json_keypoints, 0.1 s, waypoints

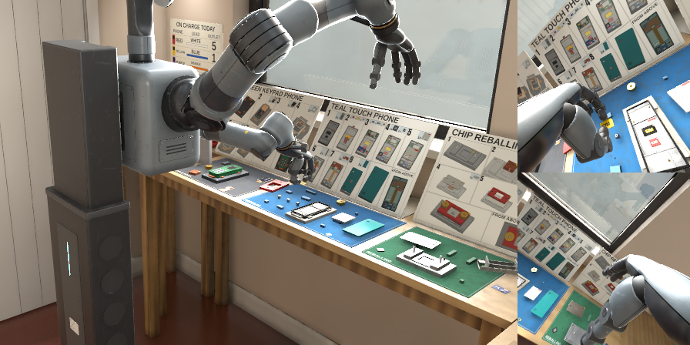R 466 -421 438, 1 0 -100, 100 0 1, 96, tips 17 -13 122, 29 106 123, 6 107 125, -18 107 121. L 517 -112 82, 5 2 -100, -98 -19 -5, 2, tips 17 -33 108, 25 -57 109, 6 -44 67, -13 -41 60. Base. Camera -715 -1230 667, 65 69 -32, 73 -68 3
{"right": {"points": [465.5, -421.5, 557.5, 408.3, -421.5, 437.2, 524.3, -421.3, 437.9], "thumb": [16.9, -12.7, 121.9], "index": [29.1, 106.0, 123.5], "middle": [5.6, 107.0, 124.6], "ring": [-18.0, 106.8, 121.1]}, "left": {"points": [511.2, -113.9, 202.0, 506.4, -113.7, 81.6, 527.7, -109.6, 82.7], "thumb": [17.1, -32.5, 107.9], "index": [24.9, -57.5, 109.0], "middle": [5.6, -43.9, 67.1], "ring": [-13.3, -41.2, 59.8]}, "base": [0.0, 0.0, 0.000]}

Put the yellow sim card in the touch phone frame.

{"right": {"points": [466.6, -420.9, 557.7, 408.5, -420.9, 437.8, 524.5, -421.0, 437.7]}, "left": {"points": [507.3, -148.0, 160.8, 503.6, -148.8, 40.4, 523.5, -145.1, 41.5], "thumb": [18.1, -36.6, 106.0], "index": [24.9, -53.6, 107.1], "middle": [5.6, -43.9, 67.0], "ring": [-13.2, -41.2, 59.7]}}
